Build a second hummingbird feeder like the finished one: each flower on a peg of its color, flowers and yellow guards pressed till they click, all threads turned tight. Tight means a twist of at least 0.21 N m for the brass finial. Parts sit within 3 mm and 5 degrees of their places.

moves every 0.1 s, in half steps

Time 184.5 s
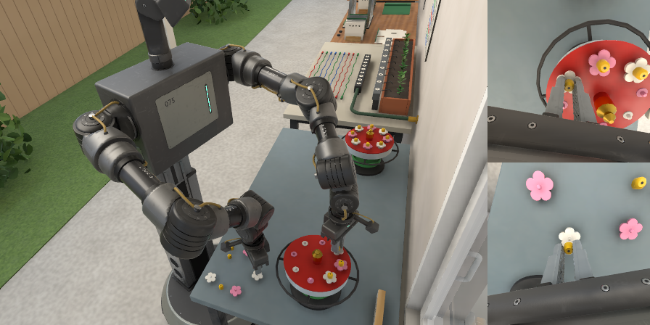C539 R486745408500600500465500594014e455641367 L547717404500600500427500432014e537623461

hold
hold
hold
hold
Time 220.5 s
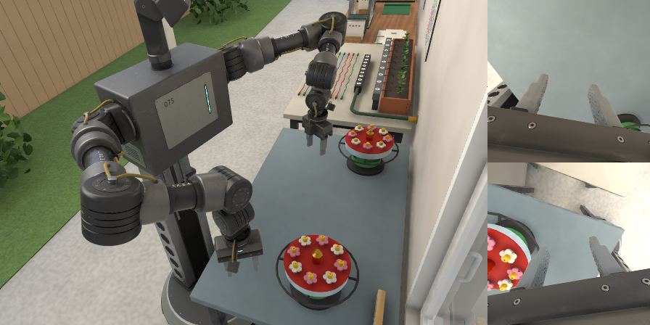C539 R479700378500600500401500485060e432605350 L547700504500600500553500415060e566609557

done
